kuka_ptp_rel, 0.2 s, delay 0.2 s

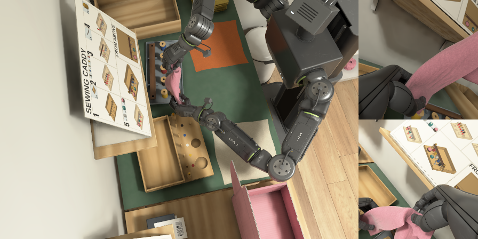R joints 132 27 -106 96 -91 69 -116, 551 -40 314, 11 2 -99, 98 13 11, 0, tips 14 37 102, 18 50 105, 3 50 105, -11 46 103, -23 47 92. L joints 75 47 -84 111 33 -18 127, 555 1 158, 3 -95 -31, -100 -3 0, 7, tips 13 -33 102, 17 -52 104, 4 -53 104, -10 -51 102, -23 -53 92. Torso joints 614. Base. Camera 674 594 1458, -7 -35 -93, -95 30 -4

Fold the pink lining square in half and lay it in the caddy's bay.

R: GRIP(0.0)
L: GRIP(1.0)
L: SET_thumb({thumb_x 0.0, thumb_y -1.1, thumb_z 0.0})
L: SET_index({index_x 0.0, index_y 1.4, index_z 0.1})
L: SET_middle({middle_x 0.0, middle_y 2.4, middle_z -0.1})
L: SET_little({little_x -0.1, little_y 1.6, little_z 0.0})
